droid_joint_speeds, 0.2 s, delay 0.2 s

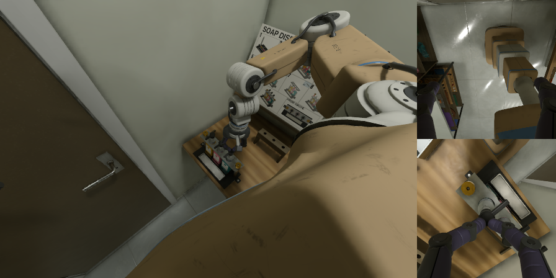R joints 89 57 -112 132 -73 -16 116, 254 -328 1056, 0 0 -100, 69 72 0, 2, tips 0 -9 146, 0 10 146. L joints 143 21 -121 96 -84 56 -119, 332 230 1363, -18 0 -98, 0 -100 0, 126, tips 0 75 146, 0 -74 147. Torso joints 726. Base. Head -40 55. Camera 70 -48 1584, 44 -37 -82, -64 -77 0

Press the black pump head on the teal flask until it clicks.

[-0.04, 0.00, -0.01, -0.04, 0.03, -0.03, -0.05, 1.00, 0.000, 0.066, -0.034, 0.000, -0.097, -0.054, 0.00, 0.00, 0.00, 0.00, 0.00, 0.00, 0.00, 0.00, 0.000, 0.000, 0.000, 0.000, 0.000, 0.000, 0.000, 0.000, 0.000, 0.00, 0.00, 0.00]
